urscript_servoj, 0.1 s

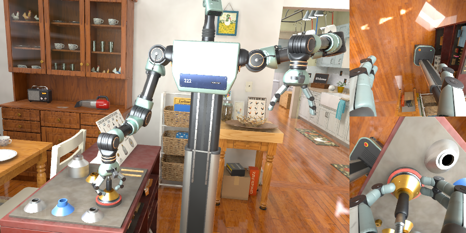R joints 8 12 78 12 -90 38, 446 -324 78, -6 1 -100, 76 -65 -5, 46, tips 0 -32 129, 12 31 131, -12 31 131. L joints 6 106 130 -74 85 -52, 358 374 500, 0 0 -100, 0 -100 0, 126, tips 0 75 145, 12 -74 147, -12 -74 147. Torso joints 938. Base. Camera 1445 175 667, -95 -22 -21, -24 97 5
servoj([0.1476, 0.2129, 1.3529, 0.2163, -1.5622, 0.6600]) # right
rq_move(162) # right
set_thumb([0.000, -0.032, 0.129]) # right
set_index([0.012, 0.031, 0.131]) # right
set_middle([-0.012, 0.031, 0.131]) # right
servoj([0.1018, 1.8440, 2.2670, -1.2944, 1.4756, -0.9019]) # left
rq_move(0) # left
set_thumb([0.000, 0.075, 0.145]) # left
set_index([0.012, -0.074, 0.147]) # left
set_middle([-0.012, -0.074, 0.147]) # left
set_torso([0.938])
set_base([0.000, 0.000, 0.0000])

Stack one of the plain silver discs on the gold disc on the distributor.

servoj([0.1507, 0.2124, 1.3482, 0.2159, -1.5610, 0.6591]) # right
rq_move(161) # right
set_index([0.012, 0.031, 0.130]) # right
servoj([0.0919, 1.8601, 2.2638, -1.2870, 1.4599, -0.9071]) # left
set_base([0.001, 0.000, 0.0000])
